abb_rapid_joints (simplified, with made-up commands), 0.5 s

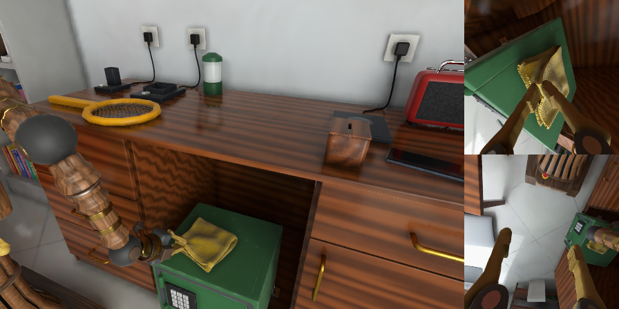R joints 118 20 74 99 114 80 -107, 427 -46 758, 0 0 -100, 0 100 0, 100. L joints 91 -14 -10 81 -79 -43 76, 472 358 427, 18 77 -61, 15 60 79, 4. Torso joints 102. Camera 821 -99 1043, -32 82 -48, 93 37 1
T_ROB_R: MoveAbsJ [118.0,19.7,73.8,98.9,114.4,80.5,-106.6], v10, fine, tool0;
T_ROB_R: g_MoveTo 100.0;
T_ROB_L: MoveAbsJ [90.9,-13.5,-9.7,80.8,-79.4,-43.3,75.9], v10, fine, tool0;
T_ROB_L: g_MoveTo 3.6;
Set_torso [102.2];

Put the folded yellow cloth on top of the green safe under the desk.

T_ROB_R: MoveAbsJ [118.1,19.7,73.9,98.8,114.5,80.6,-106.7], v10, fine, tool0;
T_ROB_L: MoveAbsJ [90.0,-13.7,-10.9,82.8,-84.0,-45.0,81.0], v30, fine, tool0;
T_ROB_L: g_MoveTo 2.7;
Set_torso [101.0];
